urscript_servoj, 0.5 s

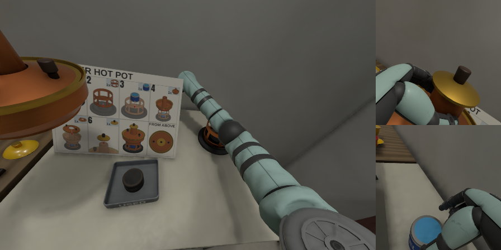R joints 80 45 -25 52 104 -82 28, 742 -219 66, -12 46 -88, 97 25 0, 54, tips 12 -6 105, 13 84 105, 6 36 62. L joints 86 62 -16 127 88 -95 151, 529 88 363, 34 -88 -34, -93 -36 0, 44, tips 12 -10 104, 17 -66 105, 3 -67 105. Torso joints 117. Base. Head -32 26. Camera 236 -48 425, 60 -47 -65, -50 -85 16
servoj([1.3941, 0.7817, -0.4336, 0.9119, 1.8093, -1.4305, 0.4941]) # right
rq_move(84) # right
set_thumb([0.012, -0.006, 0.105]) # right
set_index([0.013, 0.084, 0.105]) # right
set_middle([0.006, 0.036, 0.062]) # right
servoj([1.5010, 1.0822, -0.2788, 2.2230, 1.5307, -1.6498, 2.6421]) # left
rq_move(117) # left
set_thumb([0.012, -0.010, 0.104]) # left
set_index([0.017, -0.066, 0.105]) # left
set_middle([0.003, -0.067, 0.105]) # left
set_torso([0.117])
set_base([0.000, 0.000, 0.0000])
set_head([-0.5504, 0.4493])

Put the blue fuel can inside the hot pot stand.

servoj([1.3916, 0.7744, -0.4362, 0.9204, 1.7978, -1.4192, 0.5016]) # right
rq_move(85) # right
set_index([0.013, 0.085, 0.106]) # right
servoj([1.5017, 1.0828, -0.2775, 2.2224, 1.5322, -1.6494, 2.6421]) # left
rq_move(164) # left
set_thumb([0.017, -0.045, 0.094]) # left
set_index([0.017, -0.044, 0.100]) # left
set_middle([0.004, -0.054, 0.102]) # left
set_base([0.000, 0.000, -0.0002])
